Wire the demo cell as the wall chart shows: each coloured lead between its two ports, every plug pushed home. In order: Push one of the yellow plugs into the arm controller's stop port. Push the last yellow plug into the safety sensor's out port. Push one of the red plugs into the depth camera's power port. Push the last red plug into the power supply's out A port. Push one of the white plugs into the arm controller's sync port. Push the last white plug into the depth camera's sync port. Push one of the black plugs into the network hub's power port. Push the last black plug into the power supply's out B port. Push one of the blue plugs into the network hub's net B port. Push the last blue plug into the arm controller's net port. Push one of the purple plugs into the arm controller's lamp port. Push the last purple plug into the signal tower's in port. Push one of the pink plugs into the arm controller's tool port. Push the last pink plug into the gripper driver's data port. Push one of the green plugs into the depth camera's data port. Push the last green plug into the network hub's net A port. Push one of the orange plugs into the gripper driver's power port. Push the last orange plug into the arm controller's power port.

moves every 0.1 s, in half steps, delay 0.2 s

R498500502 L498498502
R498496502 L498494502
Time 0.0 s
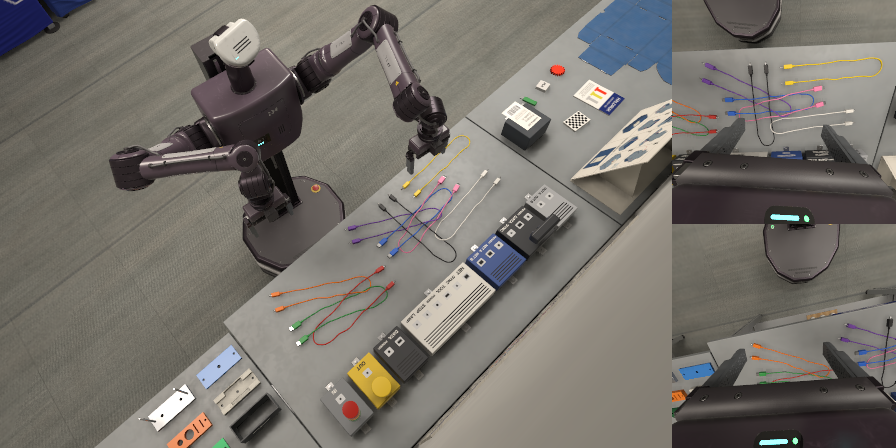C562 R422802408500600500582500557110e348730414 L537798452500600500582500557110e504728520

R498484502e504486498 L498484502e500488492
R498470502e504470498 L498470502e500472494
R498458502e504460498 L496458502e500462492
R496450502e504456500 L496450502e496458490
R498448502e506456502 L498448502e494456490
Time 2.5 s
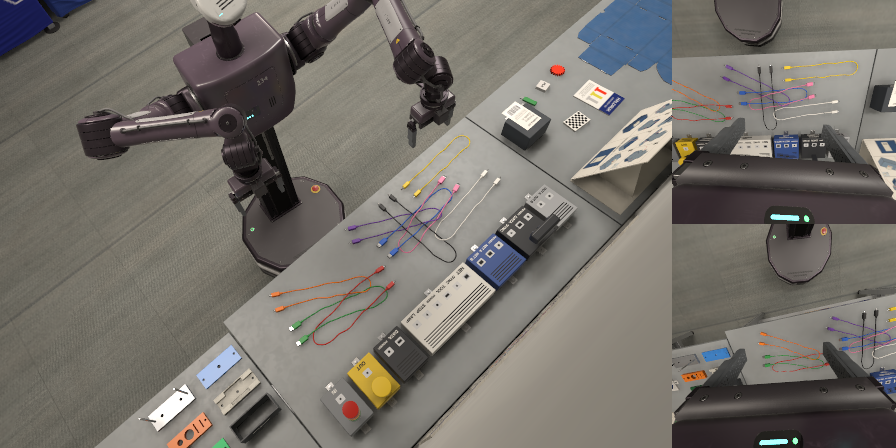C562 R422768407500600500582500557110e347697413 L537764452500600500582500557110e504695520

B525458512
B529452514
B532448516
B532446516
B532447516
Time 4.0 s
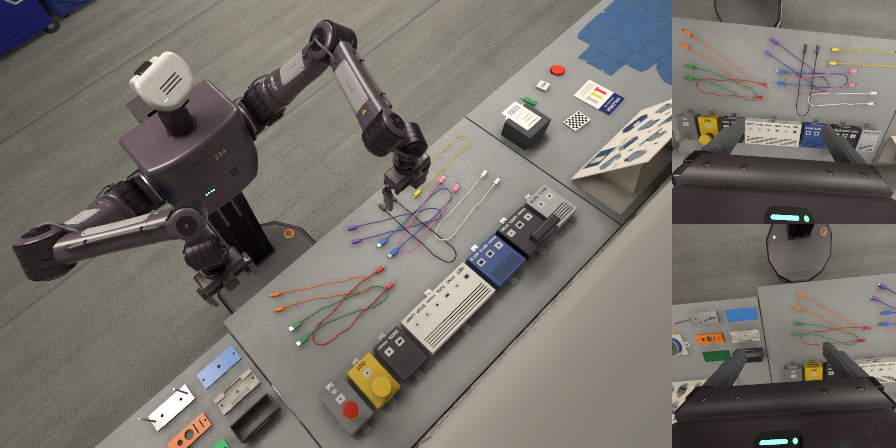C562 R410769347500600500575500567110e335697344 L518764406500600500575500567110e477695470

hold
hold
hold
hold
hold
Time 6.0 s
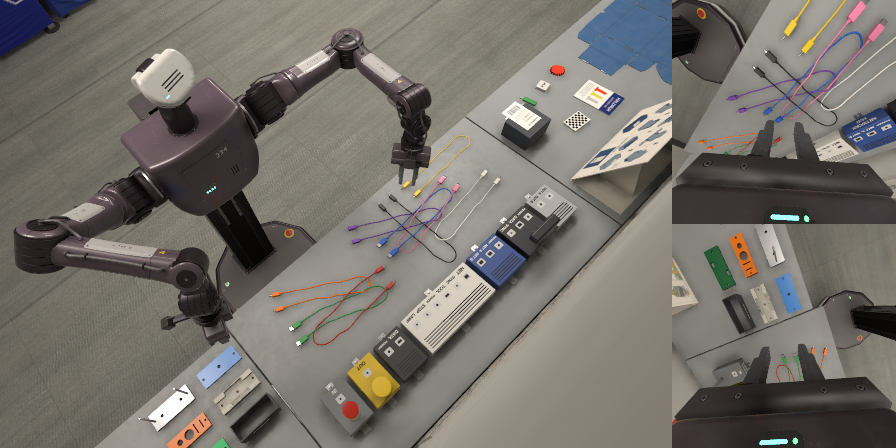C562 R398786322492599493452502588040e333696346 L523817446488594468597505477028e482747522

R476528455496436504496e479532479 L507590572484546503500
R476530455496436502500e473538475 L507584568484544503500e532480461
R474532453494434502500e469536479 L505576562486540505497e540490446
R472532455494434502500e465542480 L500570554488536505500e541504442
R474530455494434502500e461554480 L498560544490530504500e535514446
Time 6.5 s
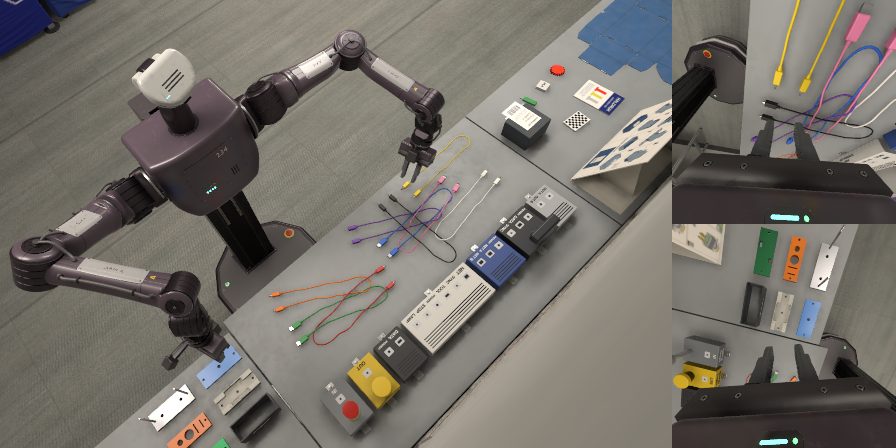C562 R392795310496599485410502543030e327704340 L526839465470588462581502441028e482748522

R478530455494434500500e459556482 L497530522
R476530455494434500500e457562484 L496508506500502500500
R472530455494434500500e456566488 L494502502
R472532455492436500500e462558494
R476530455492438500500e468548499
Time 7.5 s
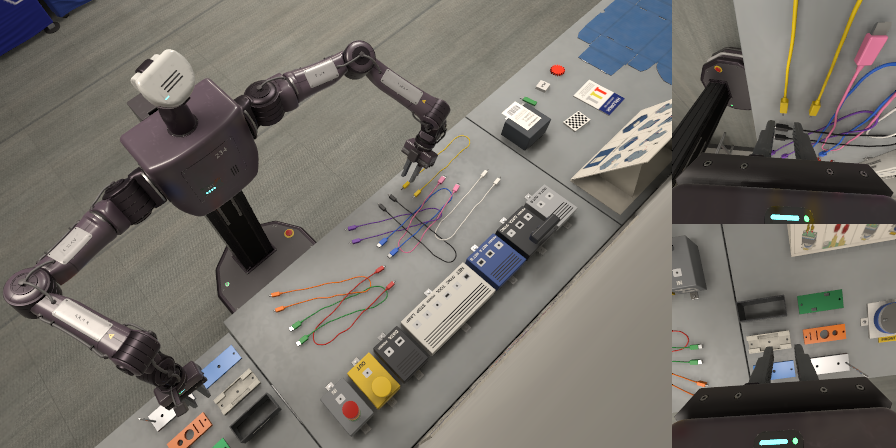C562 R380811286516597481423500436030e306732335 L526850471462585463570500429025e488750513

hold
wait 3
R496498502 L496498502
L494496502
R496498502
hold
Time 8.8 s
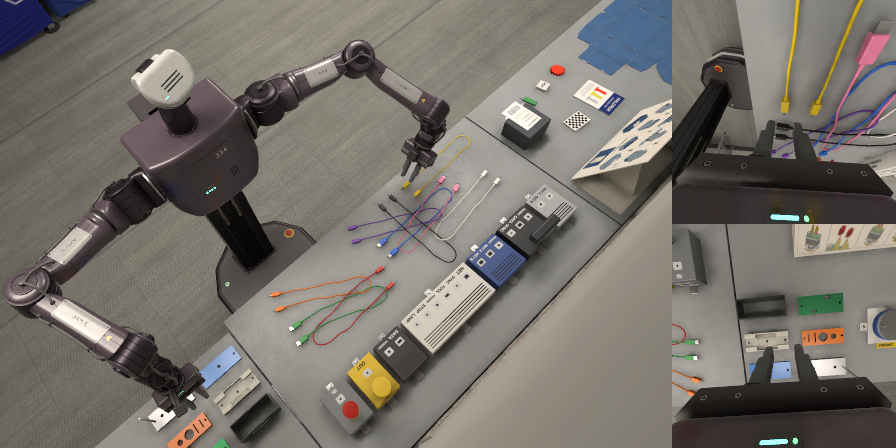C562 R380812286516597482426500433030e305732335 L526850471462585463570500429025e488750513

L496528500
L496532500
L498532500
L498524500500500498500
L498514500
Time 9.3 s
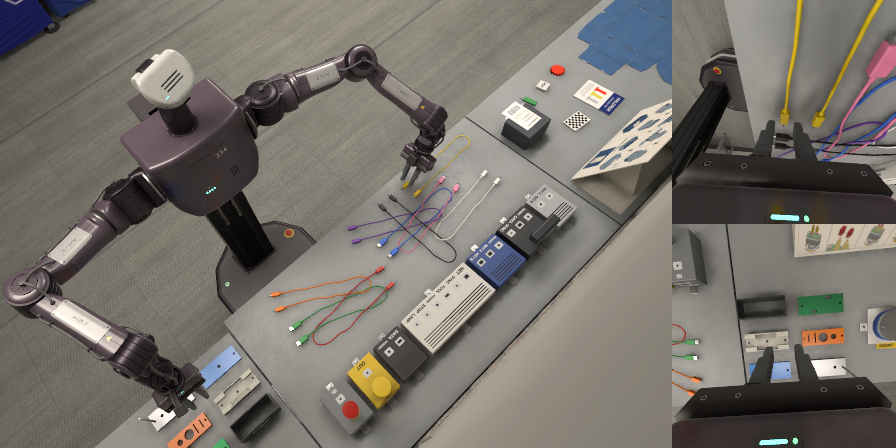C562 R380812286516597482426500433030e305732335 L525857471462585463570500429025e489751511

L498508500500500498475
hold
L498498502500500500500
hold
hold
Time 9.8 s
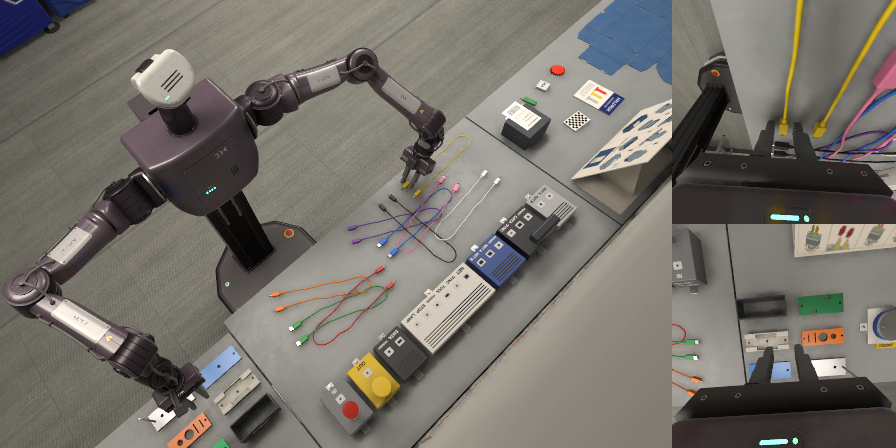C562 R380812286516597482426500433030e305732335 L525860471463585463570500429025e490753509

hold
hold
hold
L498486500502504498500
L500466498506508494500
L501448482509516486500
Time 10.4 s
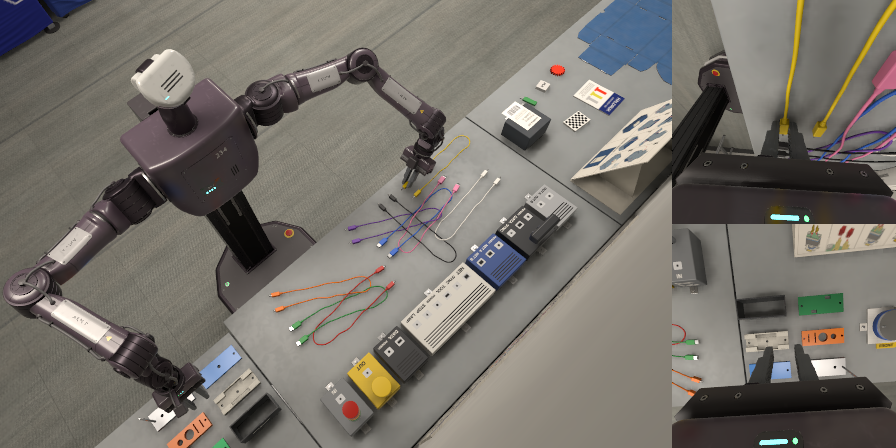C562 R380812286516597482426500433030e305732335 L525860471462585463570500428012e490753509

L502442458511526478500
L503446430513532473500
L504456404516534467500
L505464390514536465500
L505466388512536464500
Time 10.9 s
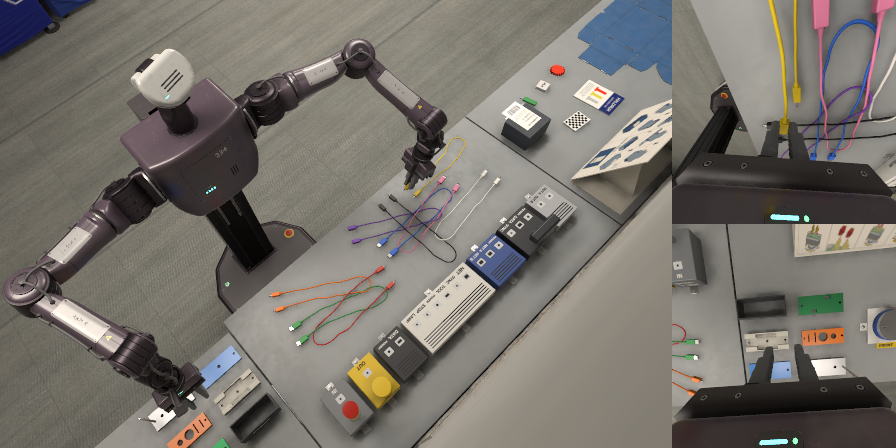C562 R380812286516597482426500433030e305732335 L527847460474594479552496415012e489748512

L505468390510536464500
L503468392508536464500
L501470392506534464500e521476427
L499472392504534464500
L499474392502536464500
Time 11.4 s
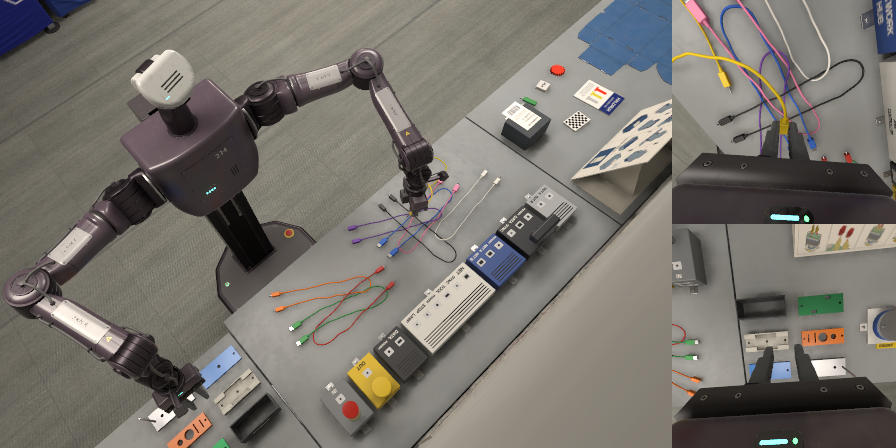C562 R380812286516597482426500433030e305732335 L528838429503600493518493402012e495744498

L497476394500536464500
L497478394496534464500
L497480396494534464500
L497480398492534464500e499492434
L497482400490534463500e497494438
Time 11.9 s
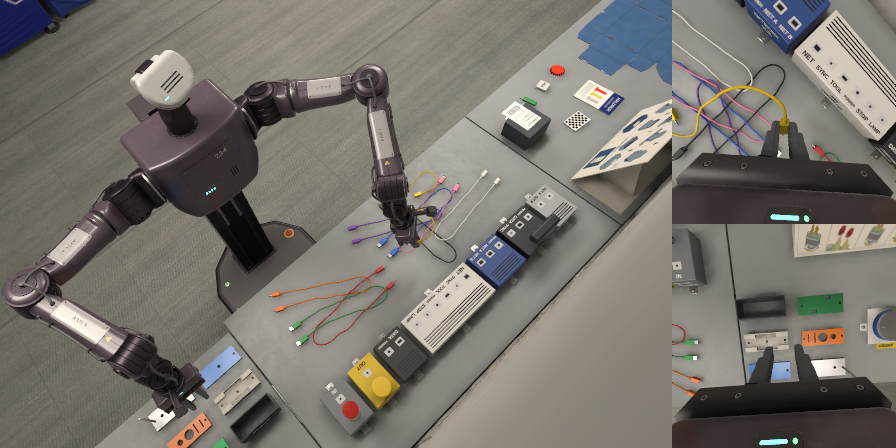C562 R379812286516597482426500433030e305732335 L528832398534593487482493402012e498740478

L497484400488536463500e494498450
L496486402488536465500
L498490406486534465500
L504498412485534467500
L512510420483534471500e499534476
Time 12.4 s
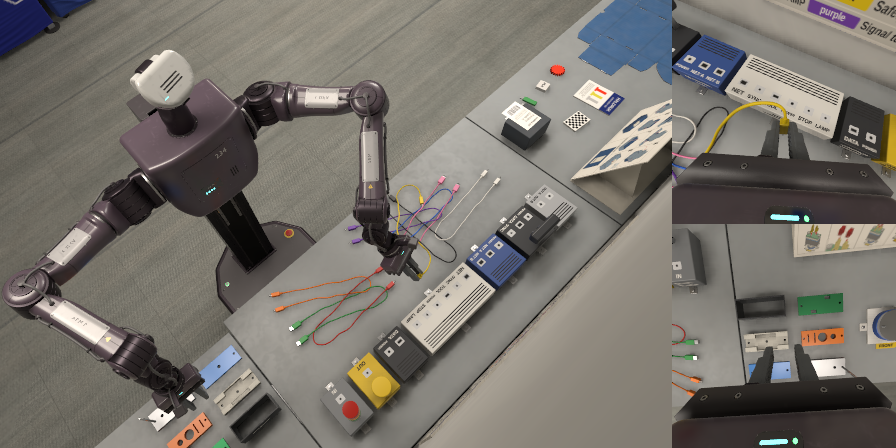C562 R379812286516597482426500433030e305732335 L527828369555575464449496414012e497738463

L523528435483532475500e503554488
L528538455485524479500e498558490
L523540475489516487500e496556492
L514534491492510494500e496544494
L506526502
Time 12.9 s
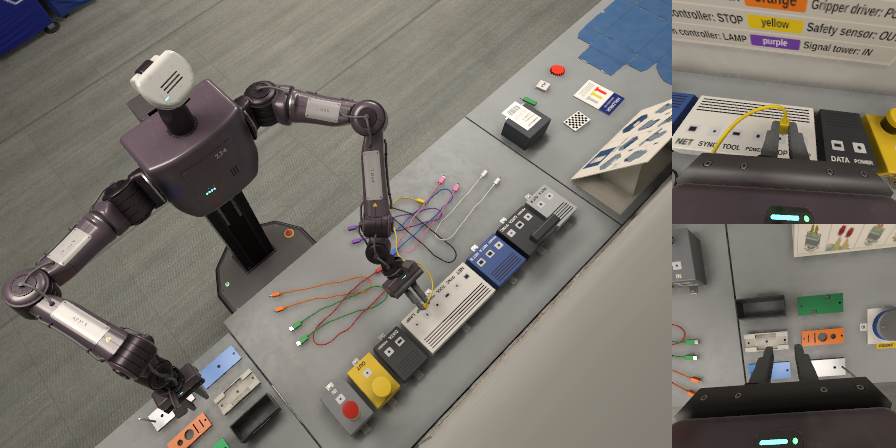C562 R379812286516597482426500433030e305733335 L531834350558555440428500431012e496748457

L502514504
L500508504
L502504504
hold
hold
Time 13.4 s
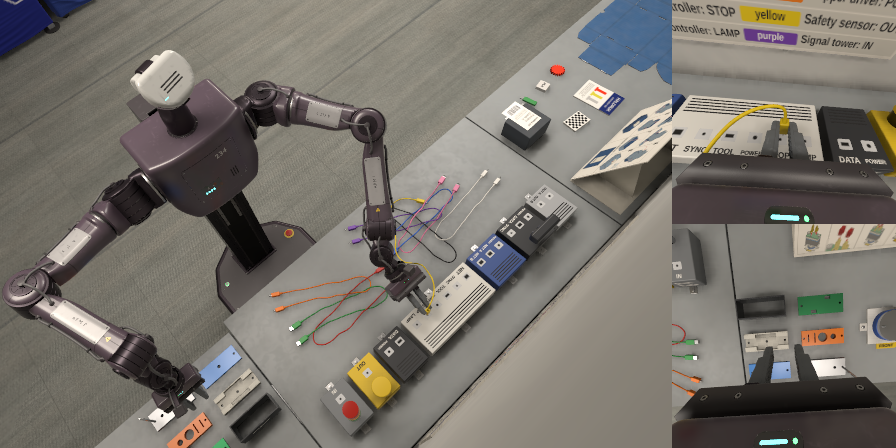C562 R379812286516597482426500433030e305733335 L532840350557553437425500433012e495754456

hold
hold
hold
L502498504
hold
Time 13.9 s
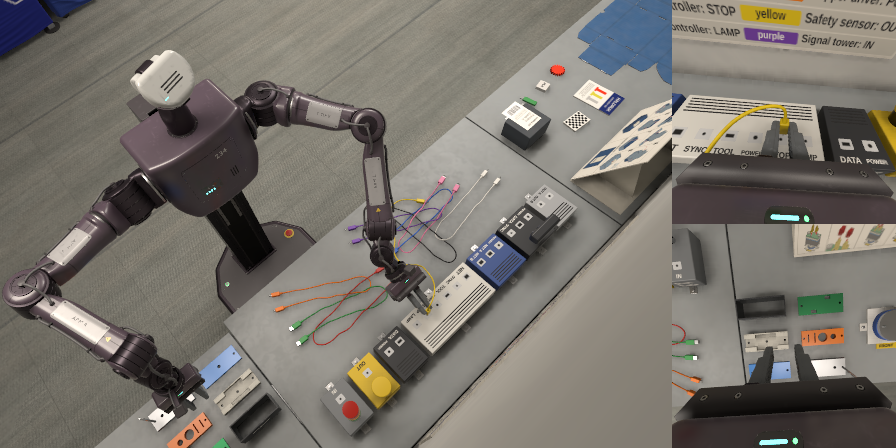C562 R379812286516597482426500433030e305733335 L532840350557553437426500433012e495754456

hold
L500498504
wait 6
L500504504
L500512504
L498518504
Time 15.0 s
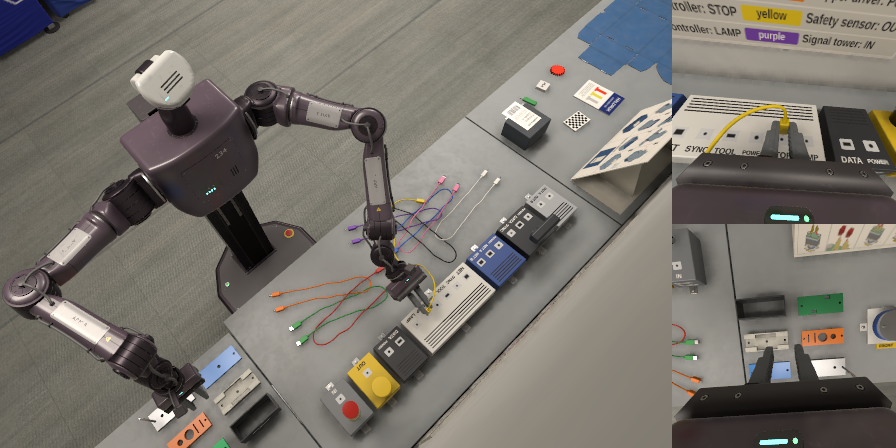C562 R379812286516597482426500433030e305733335 L533840350557553437426500433012e495754456

L498520504
L500520504
L500518504
L498522504
L498526502e492526492
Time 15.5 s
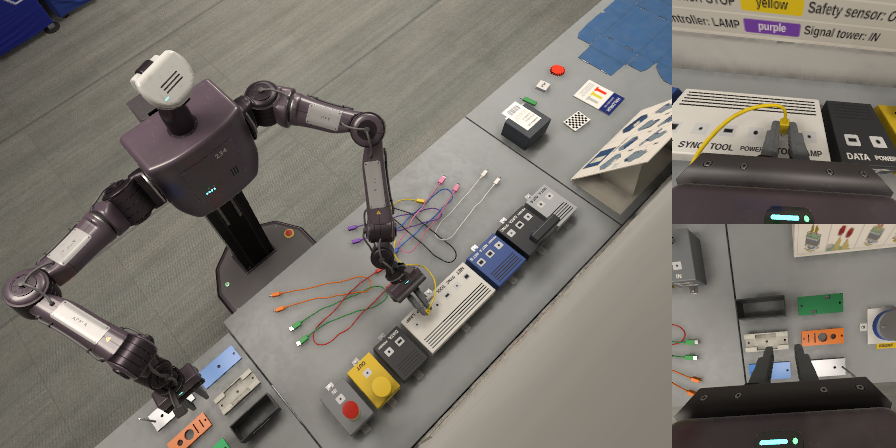C562 R379812286516597482426500433030e305733335 L533844350557553437426500433012e495757455

L498522502e494526498
L500520504e496520500
L500508504
L498504504
L498502504
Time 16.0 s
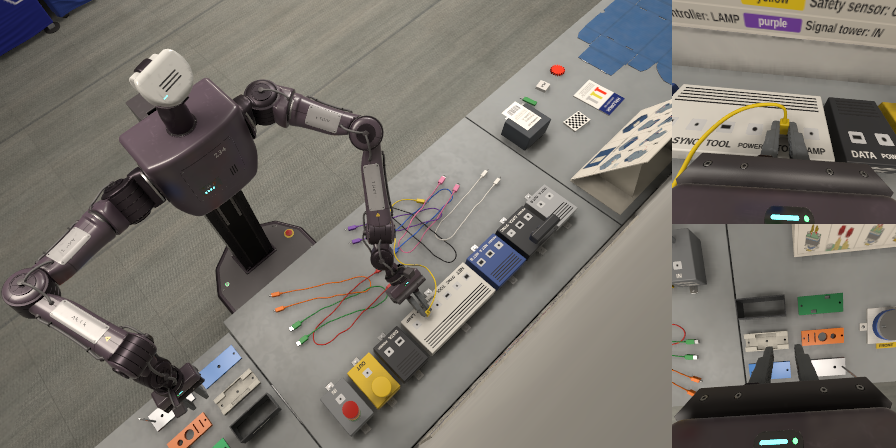C562 R379812286516597482426500433030e305732335 L533847350557552436426500433012e494761455

hold
hold
L498502504500500502515
L498502504500500502514
hold
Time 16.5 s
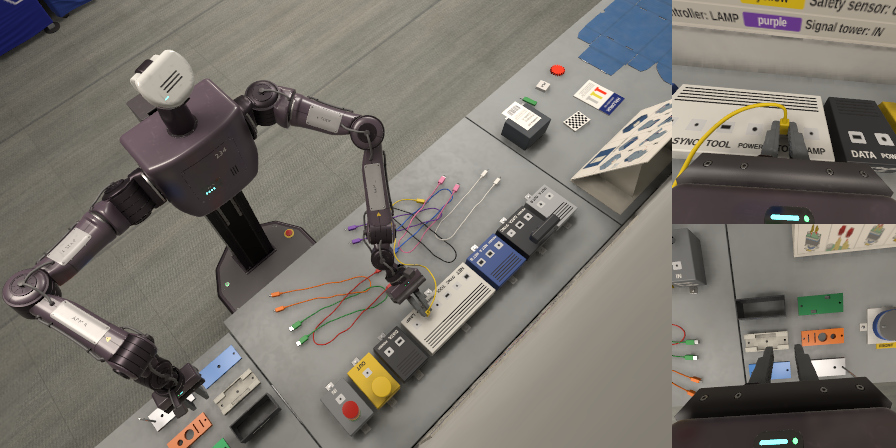C562 R379812286516597482426500433030e305732335 L533847350557552437426500433012e494761455

hold
hold
hold
L496490508502498500500
L487480515502492502500
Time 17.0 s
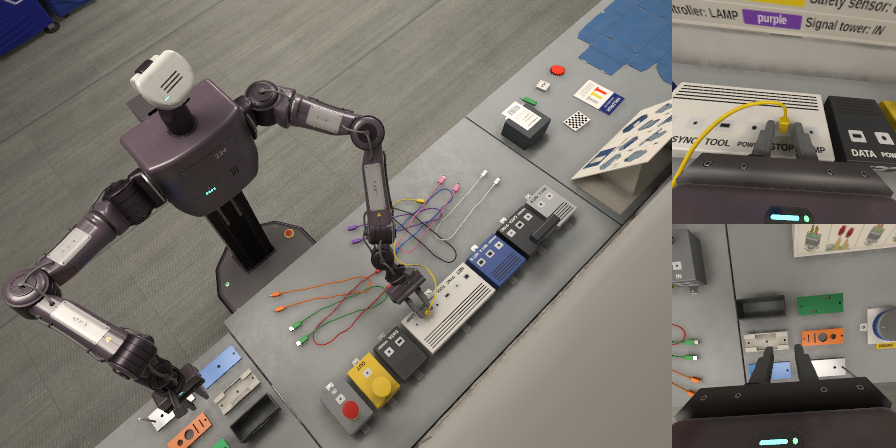C562 R379812286516597482426500433030e305732335 L532848350557553437426500433027e494761455

L479468529502484504500
L470454541504476508500
L474456549504468510500
L486470549501460514500
L496484548499456516500
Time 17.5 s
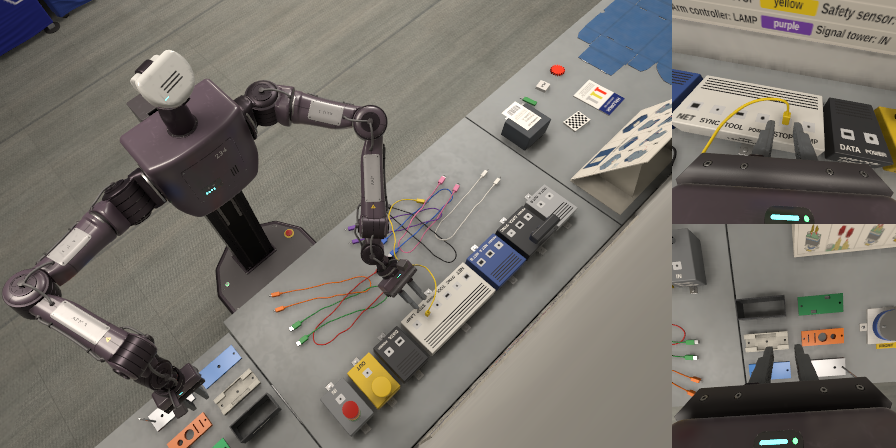C562 R379812286516597482426500433030e305732335 L527840357562557447436498423026e496758461

L502490548497454518500
L504494548497452520500
L504496548497452520500
L504496548497452518500e485530467
L504496548497452518500
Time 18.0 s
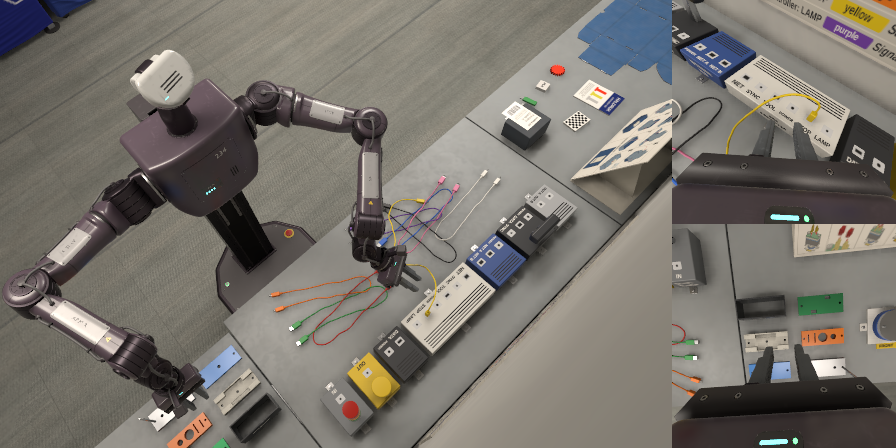C562 R379812286516597482426500433030e305732335 L527836370569567473474489404026e495764463

L504496544497456518500
L502498538497464516500e491504472
L499498530497470514500e499472468
L501496530497468512500e506428458
L504494538497460514500e504408454
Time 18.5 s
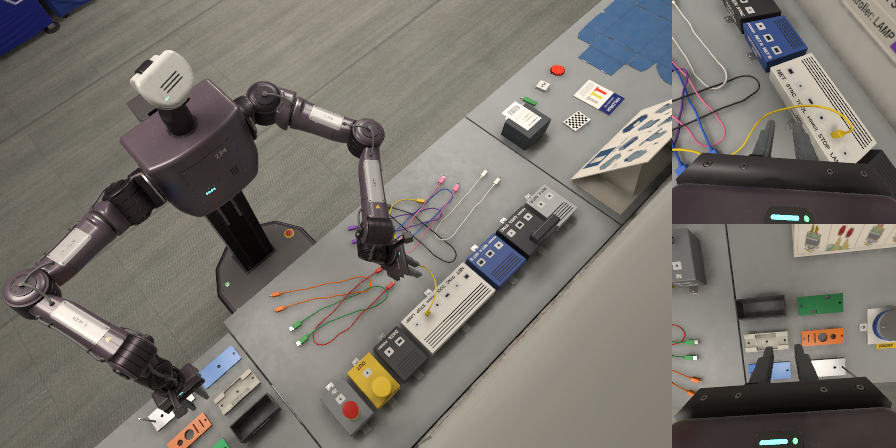C562 R379812286516597482426500433030e305732335 L528835381563578497514485402026e492769457

L508492548497454518500e500416464
L506492550497452520500e497436474
L504494550495452518500e495454480
Re510496496 L504496548495454518500e497466488
L504498546493454516500e496474496
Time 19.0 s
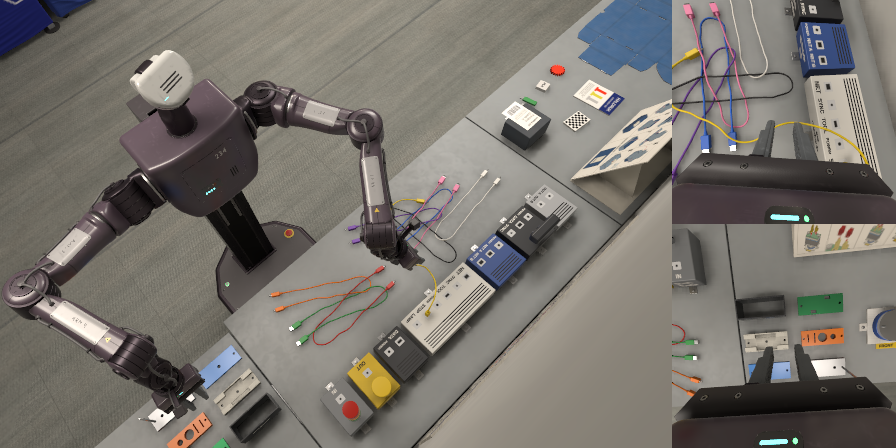C562 R379812286516597482426500433030e305732335 L529834391548586517553487416026e493749449

L504500548491454514500e500480500
L504500548491454512500e502482510
L502502548490456510500e505486518
L504504548488456507500e507488522
L504506546486454505500
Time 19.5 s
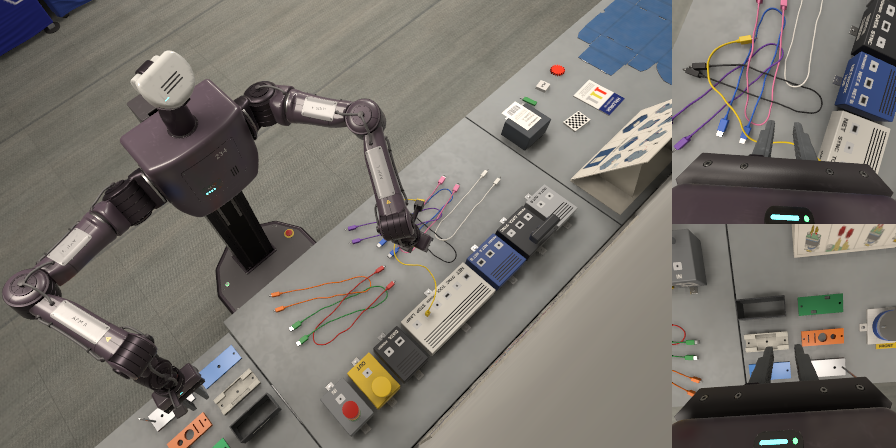C562 R379812286516597482426500433030e305732335 L530834404526593526585491449026e494741450

L504508548486454501500
L504510548484454499500
L504512546482456499500
L504514548482456497500
L504514548482454493500
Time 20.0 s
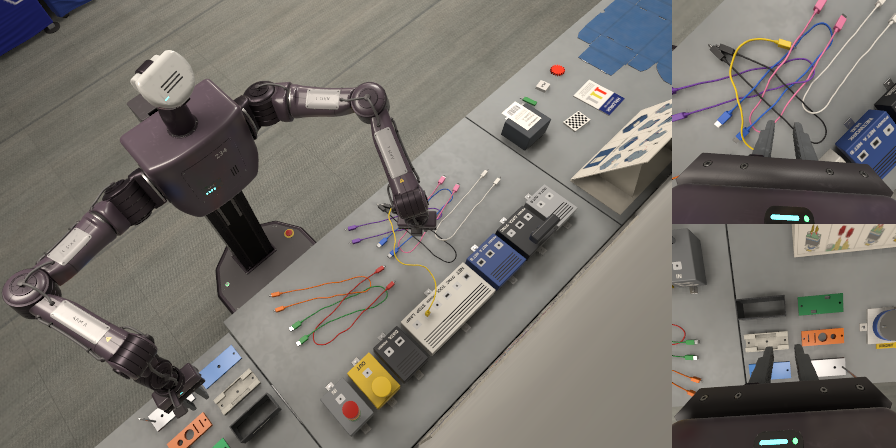C562 R379812286516597482426500433030e305732335 L532836416513597521599489492026e497740463

L502514546482454493500
L502514546482454493500
L504514546484454491500
L504516546482454491500
L502516546482454493500e485506559
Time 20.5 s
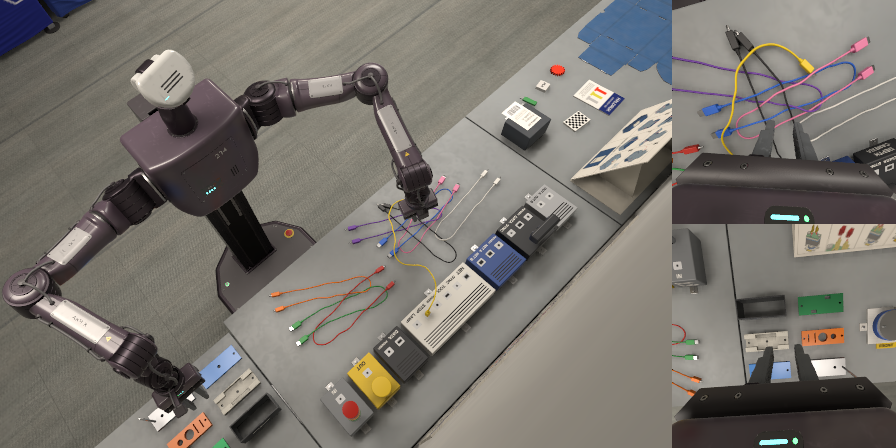C562 R379812286516597482426500433030e305732335 L533840429512599510592485537026e498744484

L502514548482454493500
R498498502 L504514544482456491500
L504516546482454491500
L504514546482454491500
L502514546482456493500
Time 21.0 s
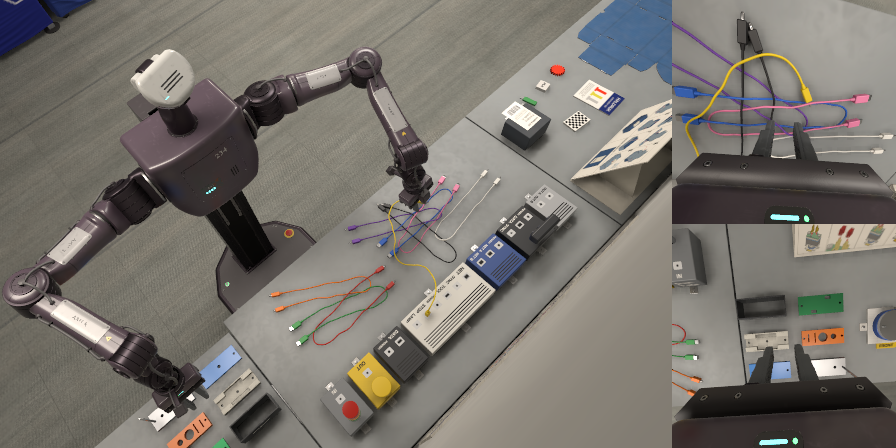C562 R379812286516597482426500433030e305732335 L534845442518598500565488575026e494747502

L502514542482456493500
L502512538486462493500
L501508528490474496500
L501506516494484498500
L500504508496492498500
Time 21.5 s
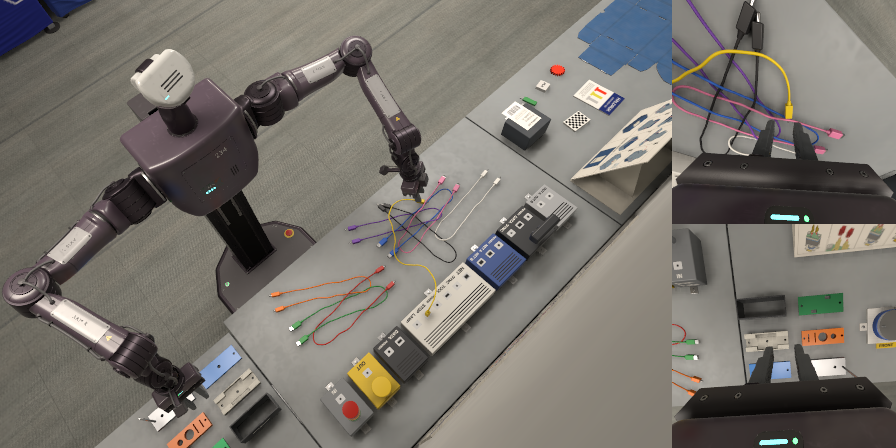C562 R379812286516597482426500433030e305732335 L536849453525596494530498595026e487749516

L498504504
hold
hold
hold
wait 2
L498500498
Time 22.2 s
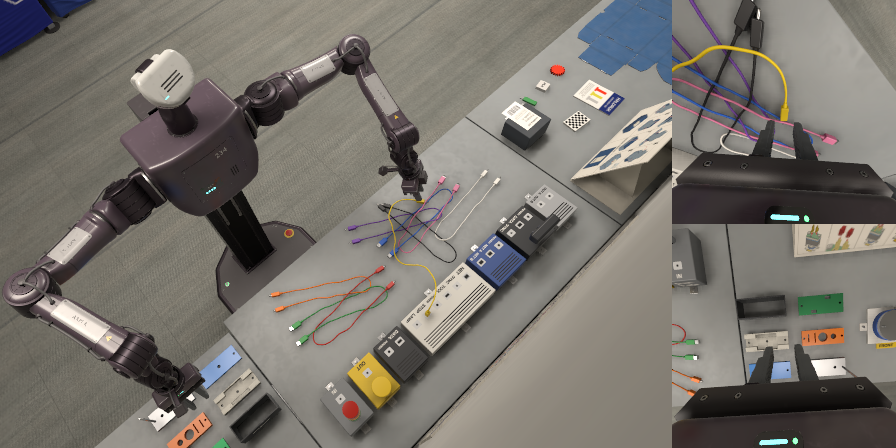C562 R380812286516597482426500433030e305732335 L536850454527596493525500597026e485749518

hold
L498498500
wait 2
L498510502
L500524502
L500536502
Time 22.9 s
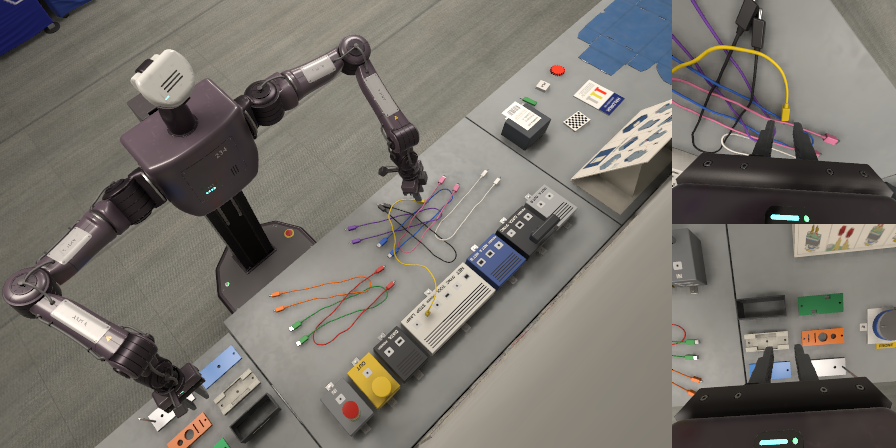C562 R380812286516597482426500433030e305732335 L536850454527596493525500597026e485749518

L500540502
L498532502500500500500
L498520502502500500474
L498508502
hold
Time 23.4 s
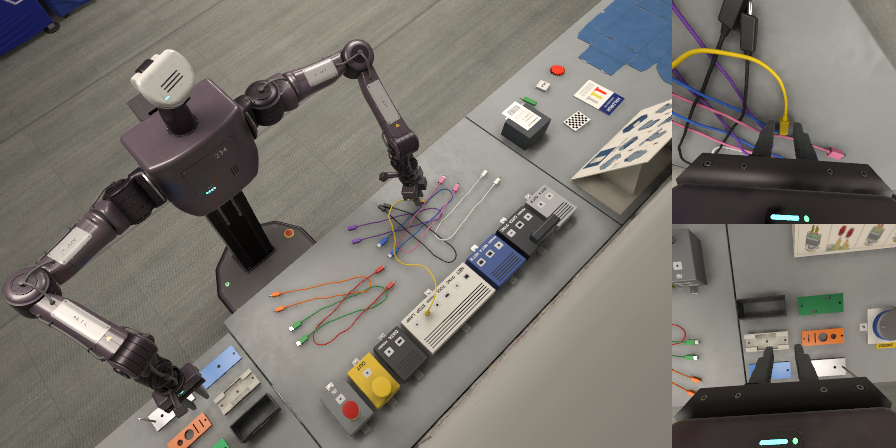C562 R380812286516597482426500433030e305732335 L536859454527596493525500597026e487751514

hold
hold
hold
hold
L500492502500504502500
L500482504500510504500
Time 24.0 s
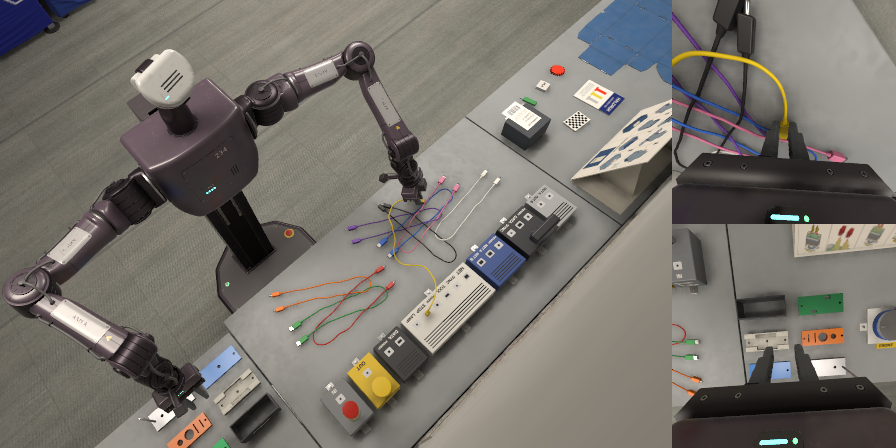C562 R380812286516597482426500433030e305732335 L536861454527596494525499597012e488751513

L500468506502518508500
L498458504506528510500
L494456494508534510500
L489462479512536511500
L484472461518540509500e530490449
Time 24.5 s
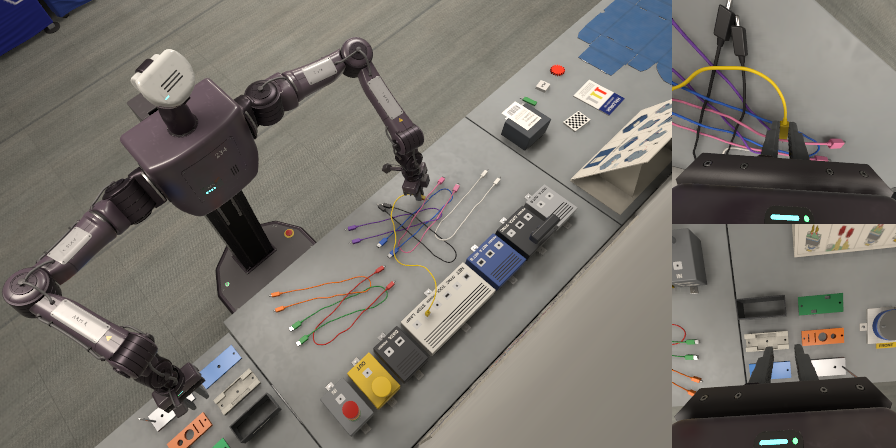C562 R380812286516597482426500433030e305732335 L536853455519598492542499591012e487750515

L478478447522544507500e537486432
L477480443522544507500e536488422
L475480441522544507500e532490415
L475480441522544505500e528490411
L475482441522544505500e522490407
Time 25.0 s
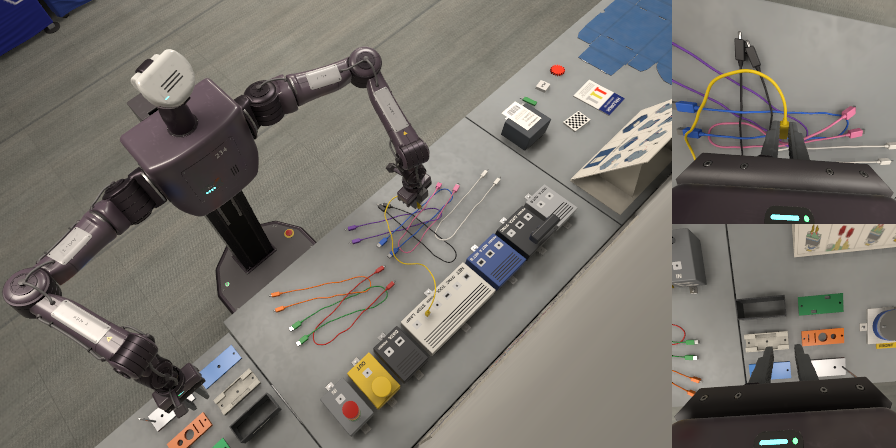C562 R380812286516597482426500433030e305732335 L531847442510599504574490566012e493747502

Re502506498 L477482437520546507500e517488399
L479482435520546507500e509486394
L479480435522544505500e501482390
L477482435522544505500e489470379
L477482433520544505500e479470381
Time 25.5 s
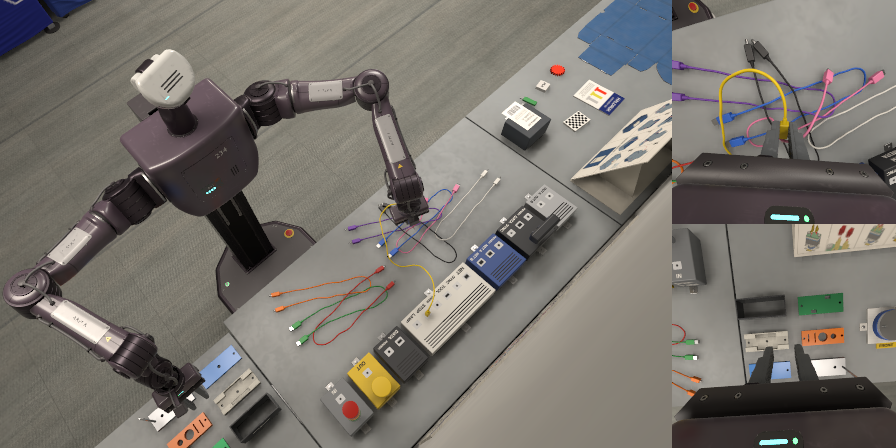C562 R380812286516597482426500433030e305733335 L525842425510598520596485526012e498744477

L479478433520544505500e471482389
L479480431520544503500e461486388
L479484431518544501500e453488392
L477484431518544499500
L477486431516544497500
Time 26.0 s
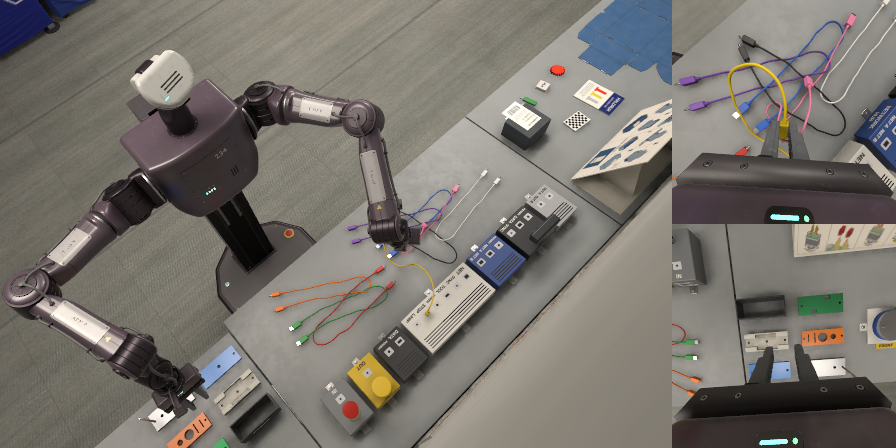C562 R379812286516597482426500433030e305733335 L519837405518593533597489481012e492737447

L475488429514544493500
L475488429514544491500
L475488429515544489500
L473486429513544487500
L471488429511544484500
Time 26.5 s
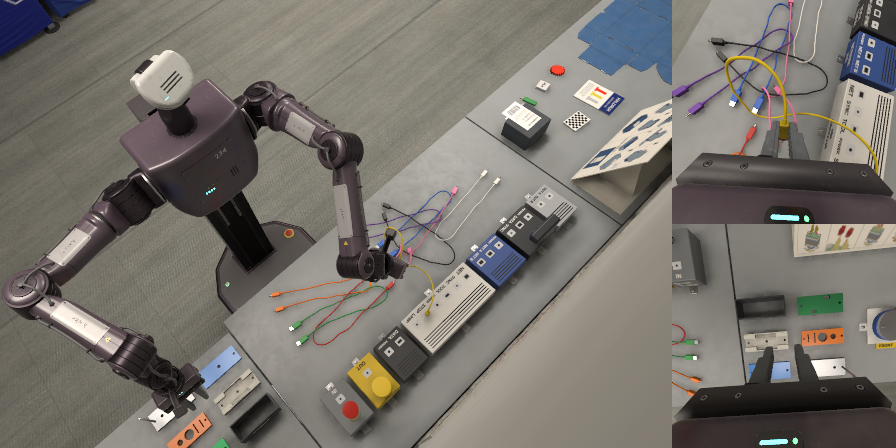C562 R379812286516597482426500433030e305733335 L512834384537585536580490441012e477737424

L471490429509544482500
L471490429507544480500
L469490429505544478500
L469490429503546478500e457520474
L467490428503546478500e469526483
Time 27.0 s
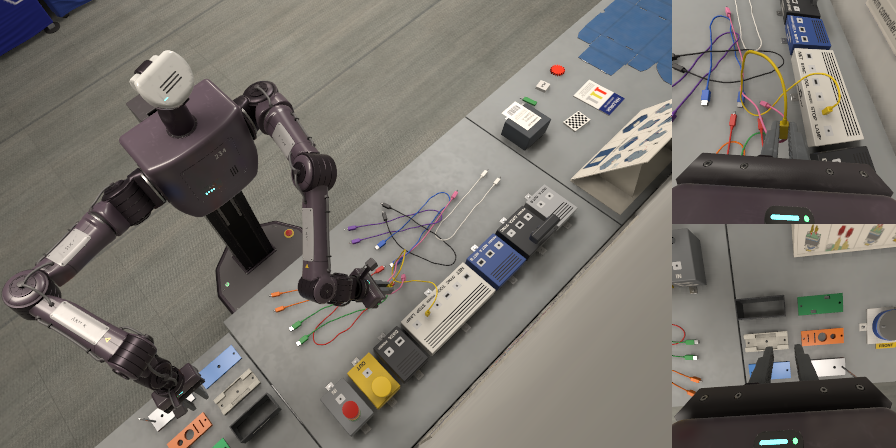C562 R379812286516597482426500433030e305733335 L504831363564574523546487412012e461740411

L467492430503544480500e471526485
L467492430505544478500e469528487
Re506502496 L465492428505546478500e476528489
L465492428503546478500e482524491
L465492430503546478500e488522495
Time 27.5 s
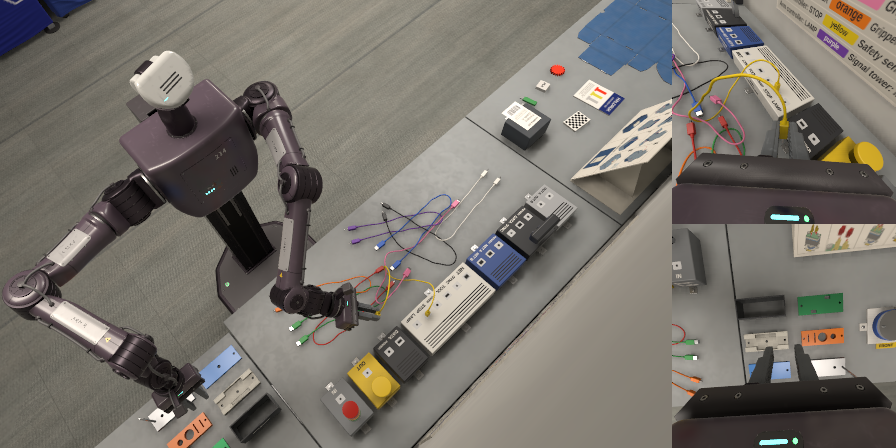C562 R379812286516597482426500433030e305733335 L495829342581558494502487401012e452745406

L463492432503546478500e490518498
L467494434503544480500e498516500
L471498435503544480500e508518502
L483506441501542482500e516516507
L494514448497540484500e520514509
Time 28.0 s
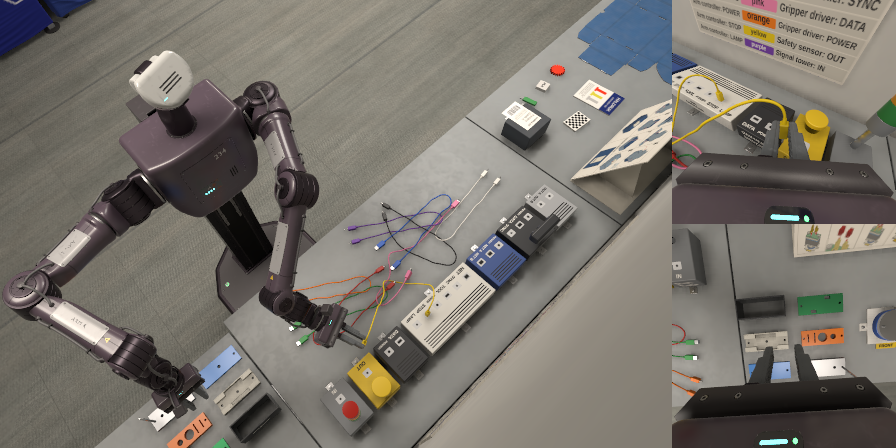C562 R379812286516597482426500433030e305733335 L485827322581542460458494409012e449749405

L506524456495540486500e527516513
L516532465493536488500e524520511
L519536477494526492500e512530509
L515534487496516496500e508536508
L506528496498508498500e508532510
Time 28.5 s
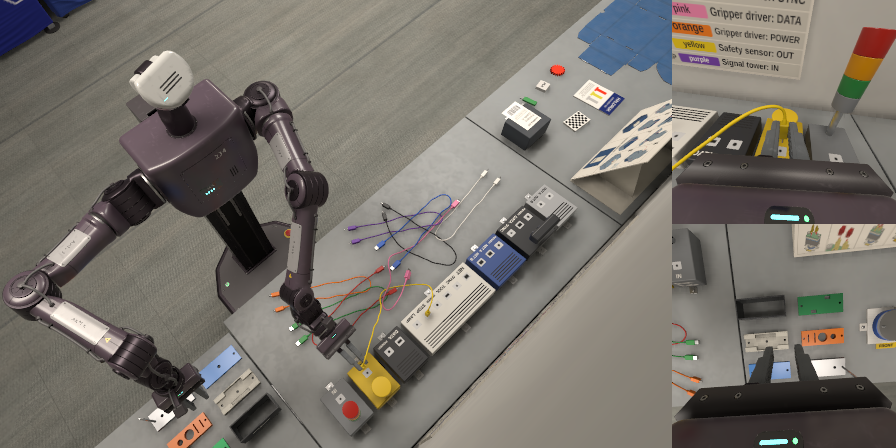C562 R379812286516597482426500433030e305733335 L485834309568529433429500429012e454754407

L502518504498504500500
L502508506
L502504504
Le500512502
hold
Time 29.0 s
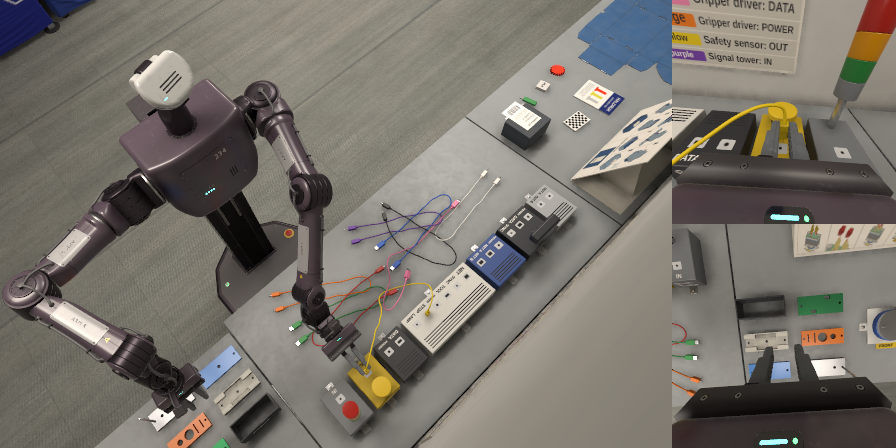C562 R379812286516597482426500433030e305733335 L487839307564527428426500433012e456760409

hold
L500498504500500500500
L500498504
hold
L500496504
L500496506
hold
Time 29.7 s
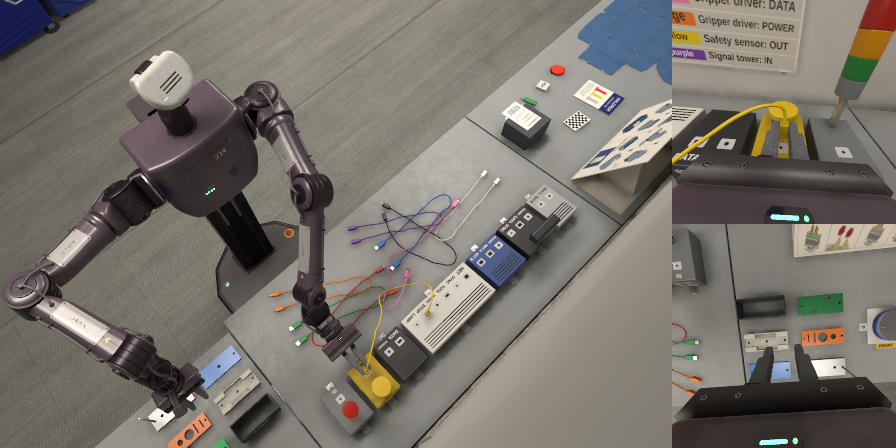C562 R379812286516597482426500433030e305733335 L487840307564527428426500433012e457760409

hold
hold
L502504504504500502500
L502512504506500504500e502514504
L502516504504500504500e502518506
L502518504502500504500e500524506
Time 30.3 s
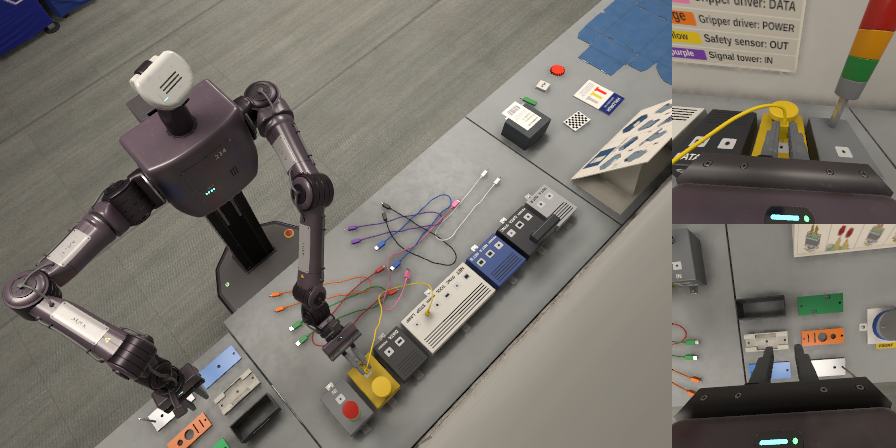C562 R379812286516597482426500433030e305733335 L487840308564529429426500433012e457760410

L500518504502500502500e496526504
L498522504e492530504
L500530504e490534504
L500528502e490530506
L500526502e490526504
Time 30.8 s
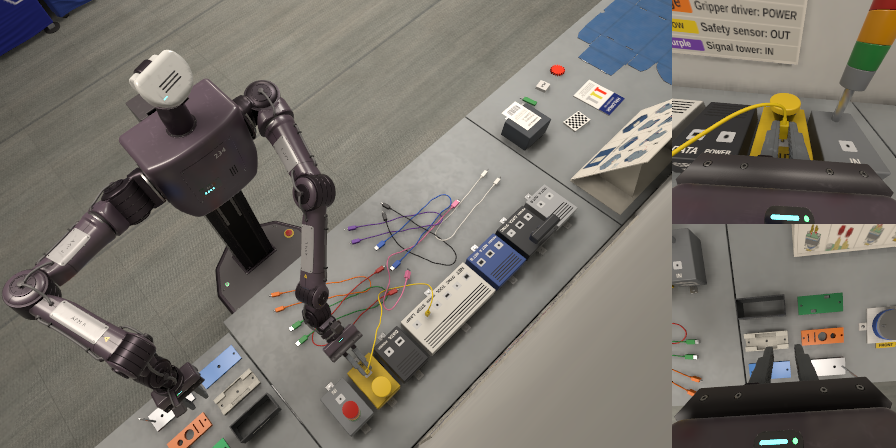C562 R379812286517597482426500433030e305733335 L487844308564531430426500433012e458765411

L502520502e494520504
L502516502e502512506
L502510502e506506504
L502508502
hold
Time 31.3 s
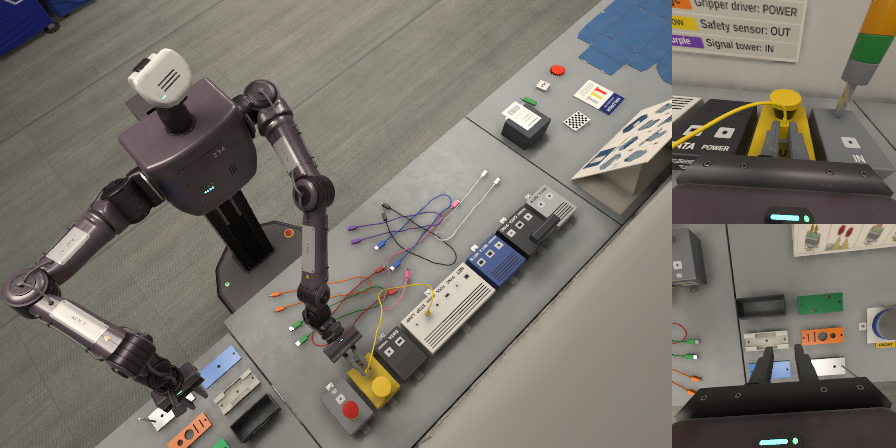C562 R379812286517597482426500433030e305733335 L487846308564530429426500433012e458768412

hold
hold
hold
L500514502
L500518504
